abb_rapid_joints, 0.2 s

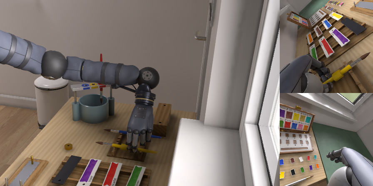R joints 103 9 -94 115 -114 93 -74, 437 61 1019, 0 0 -100, 100 0 0, 96, tips 15 -12 123, 21 106 124, 4 106 125, -13 107 122, -28 104 102. L joints -12 58 35 58 90 -90 -92, 319 656 793, 0 0 -100, -69 73 0, 6, tips 15 -36 124, 23 -57 125, 6 -57 125, -10 -40 63, -21 -39 57. Torso joints 672. Base. Camera 1062 119 1411, -73 54 -42, 58 82 4
T_ROB_R: MoveAbsJ [103.5,9.1,-93.8,114.6,-114.2,93.0,-74.3], vmax, fine, tool0;
T_ROB_R: g_MoveTo 96.0;
T_ROB_R: Set_thumb [14.9,-12.0,123.1];
T_ROB_R: Set_index [21.1,105.6,124.2];
T_ROB_R: Set_middle [3.9,106.3,125.3];
T_ROB_R: Set_ring [-12.5,106.7,121.6];
T_ROB_R: Set_little [-28.2,104.4,102.2];
T_ROB_L: MoveAbsJ [-11.6,57.8,34.9,57.5,89.6,-90.4,-92.1], vmax, fine, tool0;
T_ROB_L: g_MoveTo 5.7;
T_ROB_L: Set_thumb [15.1,-36.4,124.0];
T_ROB_L: Set_index [23.5,-57.2,124.9];
T_ROB_L: Set_middle [6.2,-56.9,125.3];
T_ROB_L: Set_ring [-9.7,-40.1,63.1];
T_ROB_L: Set_little [-20.9,-39.3,56.7];
Set_torso [671.9];
Set_base [0.0,0.0,0.0];

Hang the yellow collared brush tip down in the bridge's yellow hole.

T_ROB_R: MoveAbsJ [103.6,9.1,-93.7,114.7,-114.1,93.1,-74.3], vmax, fine, tool0;
T_ROB_L: MoveAbsJ [-14.1,59.3,36.5,59.8,91.5,-90.9,-90.1], vmax, fine, tool0;
T_ROB_L: g_MoveTo 0.0;
T_ROB_L: Set_thumb [16.1,-49.0,119.4];
T_ROB_L: Set_index [22.3,-50.4,122.4];
T_ROB_L: Set_middle [5.8,-50.3,122.3];
T_ROB_L: Set_ring [-9.7,-40.1,60.1];
T_ROB_L: Set_little [-19.9,-39.3,54.7];
Set_torso [670.9];
Set_base [0.2,0.0,0.0];
